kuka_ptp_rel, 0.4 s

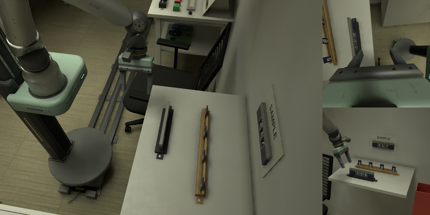R joints 43 16 51 114 -39 64 -64, 468 -82 157, 1 -38 -93, -100 -1 -1, 80. Torso joints 525. Base. Camera 650 -625 785, -10 60 -79, 99 17 0

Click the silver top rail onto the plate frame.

PTP_REL {A1 0.47, A2 -1.57, A3 0.38, A4 1.26, A5 1.15, A6 -0.50, A7 -0.34}
